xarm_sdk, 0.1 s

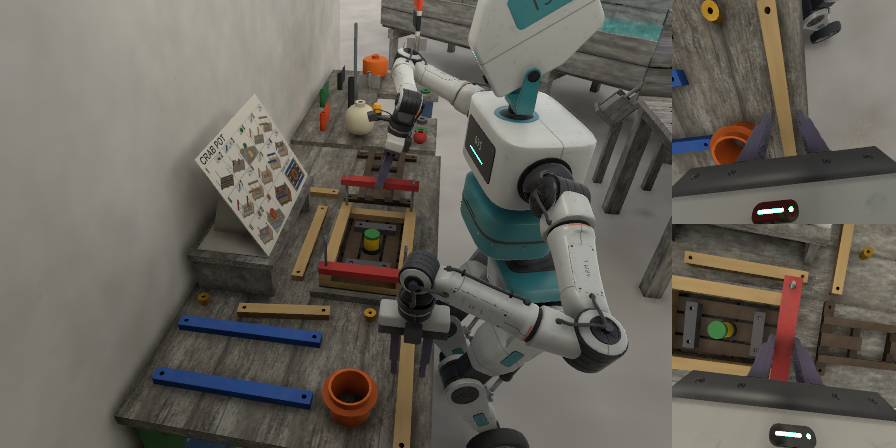R 353 -195 162, 25 -6 -97, -24 -97 0, 31. L 371 420 80, 0 0 -100, -98 22 0, 46. Base. Camera 548 1055 900, -4 -81 -58, -100 5 -1
right.set_servo_cartesian([352.9, -194.6, 162.3, 179.9, -14.8, -13.7])
right.set_gripper_position(206)
left.set_servo_cartesian([371.0, 420.3, 79.6, 179.8, 0.0, -102.8])
left.set_gripper_position(306)
base.move(0.0, 0.0, 0.0)

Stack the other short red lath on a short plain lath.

right.set_servo_cartesian([352.9, -194.7, 126.3, 179.9, -15.0, -13.5])
right.set_gripper_position(113)
left.set_servo_cartesian([372.0, 420.7, 49.6, 179.8, 0.0, -102.7])
left.set_gripper_position(326)
